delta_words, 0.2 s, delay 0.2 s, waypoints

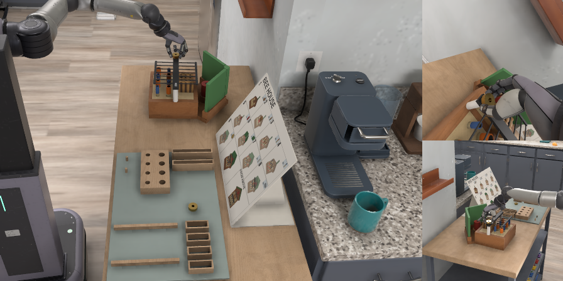R -80 919 1571, -1 100 0, 99 1 17, 19, tips 13 23 104, 21 55 106, 5 56 105, -8 34 51. Base. Camera 1897, 4 65 76, 100 -6 0

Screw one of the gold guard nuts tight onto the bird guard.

R right 0 cw 29 tipright 1 close 14t502517495i498489497m500491497r500500498 B500500500
